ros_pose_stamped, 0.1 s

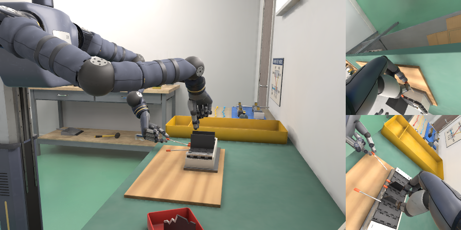R 601 -15 143, 6 -8 -99, 16 98 -7, 6, tips 15 31 124, 15 62 126, 6 44 74, -10 40 66, -22 39 59. L 468 132 48, 93 -10 -35, 33 63 70, 0, tips 15 -37 125, 16 -56 126, 6 -44 66, -10 -42 59, -21 -40 55. Base. Camera 630 -1007 373, -11 97 -19, 99 12 1
right_pose: {position: {x: 0.6011, y: -0.0151, z: 0.1431}, orientation: {x: 0.077, y: 0.996, z: -0.039, w: 0.034}}
right_gripper: {position: 0.0062}
right_thumb: {thumb_x: 0.0153, thumb_y: 0.0314, thumb_z: 0.1242}
right_index: {index_x: 0.0155, index_y: 0.0616, index_z: 0.1256}
right_middle: {middle_x: 0.0063, middle_y: 0.0437, middle_z: 0.0740}
right_ring: {ring_x: -0.0099, ring_y: 0.0401, ring_z: 0.0661}
right_little: {little_x: -0.0216, little_y: 0.0388, little_z: 0.0592}
left_pose: {position: {x: 0.4683, y: 0.1324, z: 0.0483}, orientation: {x: 0.377, y: 0.729, z: 0.206, w: 0.533}}
left_gripper: {position: 0.0000}
left_thumb: {thumb_x: 0.0154, thumb_y: -0.0372, thumb_z: 0.1248}
left_index: {index_x: 0.0161, index_y: -0.0557, index_z: 0.1258}
left_middle: {middle_x: 0.0062, middle_y: -0.0441, middle_z: 0.0663}
left_ring: {ring_x: -0.0096, ring_y: -0.0417, ring_z: 0.0586}
left_little: {little_x: -0.0211, little_y: -0.0403, little_z: 0.0547}
base: {forward: 0.0000, left: 0.0000, turn_left: 0.000}

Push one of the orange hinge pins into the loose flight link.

right_pose: {position: {x: 0.5801, y: -0.0150, z: 0.1377}, orientation: {x: 0.048, y: 0.991, z: -0.077, w: 0.096}}
right_gripper: {position: 0.0063}
right_thumb: {thumb_x: 0.0153, thumb_y: 0.0316, thumb_z: 0.1242}
right_index: {index_x: 0.0152, index_y: 0.0623, index_z: 0.1255}
right_middle: {middle_x: 0.0062, middle_y: 0.0432, middle_z: 0.0740}
right_ring: {ring_x: -0.0100, ring_y: 0.0402, ring_z: 0.0659}
right_little: {little_x: -0.0210, little_y: 0.0388, little_z: 0.0588}
left_pose: {position: {x: 0.4681, y: 0.1323, z: 0.0485}, orientation: {x: 0.377, y: 0.729, z: 0.207, w: 0.533}}
left_thumb: {thumb_x: 0.0165, thumb_y: -0.0441, thumb_z: 0.1228}
left_index: {index_x: 0.0171, index_y: -0.0494, index_z: 0.1237}
left_middle: {middle_x: 0.0062, middle_y: -0.0441, middle_z: 0.0661}
left_ring: {ring_x: -0.0098, ring_y: -0.0413, ring_z: 0.0586}
left_little: {little_x: -0.0213, little_y: -0.0403, little_z: 0.0542}
base: {forward: -0.0002, left: 0.0000, turn_left: 0.000}
